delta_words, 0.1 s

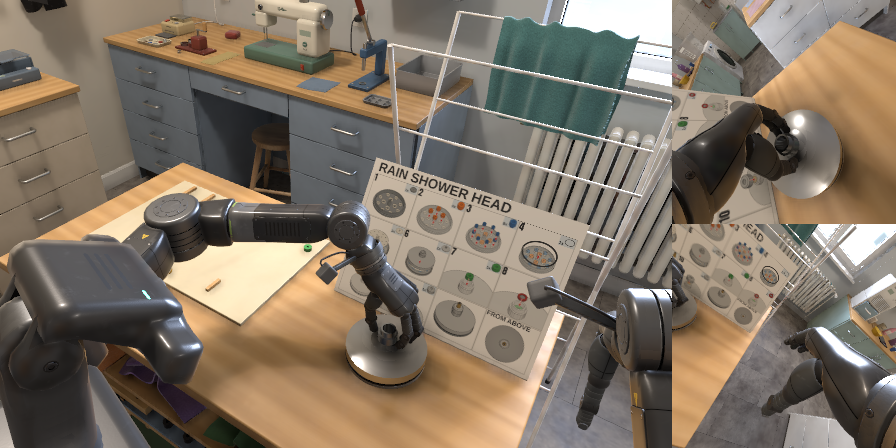R 330 493 372, 0 100 0, 55 0 84, 96, tips 15 -12 123, 21 106 124, 4 106 125, -13 107 122, -28 104 102. L 118 687 617, -1 100 2, -85 -2 52, 41, tips 15 -19 124, 24 -74 125, 6 -74 124, -10 -42 57, -22 -41 52. Base. Camera 748, 2 58 81, 100 -3 0

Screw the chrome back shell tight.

R right 0 tipaway 0 L right 1 near 1 ccw 23 tipright 1 open 1t500500500i500499500m500499501r500502503l501501504 B500500500
